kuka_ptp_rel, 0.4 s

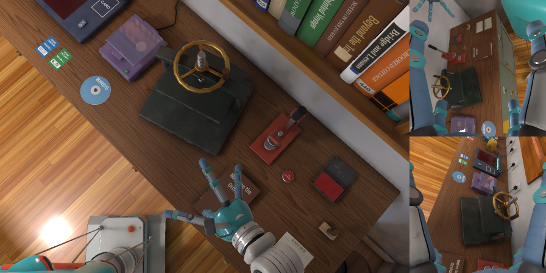R joints -40 76 79 119 -48 68 -96, 295 -438 570, 69 59 -42, 52 -81 -28, 126, tips 0 -90 114, 91 0 113, 0 91 113, -91 0 113. L joints 94 38 -19 86 -51 94 -101, 326 48 716, -31 -78 -55, -95 30 10, 126, tips 0 73 123, 73 0 123, 0 -73 123, -73 0 123. Torso joints 633. Camera 240 -439 1285, 22 -1 -97, -2 -100 0

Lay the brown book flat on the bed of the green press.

R: PTP_REL {A1 -5.72, A2 -16.21, A3 -14.95, A4 9.52, A5 -8.95, A6 -19.34, A7 6.55}
R: SET_thumb({thumb_x 0.0, thumb_y 0.8, thumb_z 1.5})
R: SET_index({index_x 2.8, index_y 0.0, index_z -1.6})
R: SET_middle({middle_x 0.0, middle_y 2.8, middle_z -1.6})
R: SET_ring({ring_x -2.8, ring_y 0.0, ring_z -1.6})
L: PTP_REL {A1 0.22, A2 -0.05, A3 0.00, A4 -0.42, A5 0.02, A6 0.19, A7 -0.09}
SET_torso({t1 -1.5})
